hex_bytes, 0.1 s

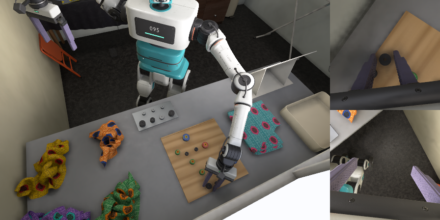R -442 530 661, 0 100 0, -94 0 34, 128. L 262 928 132, -17 92 -37, -91 0 41, 40. Base. Camera 954, 4 85 52, 100 -5 0

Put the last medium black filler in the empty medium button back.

800800800800800800000800800800800800800D54800800800
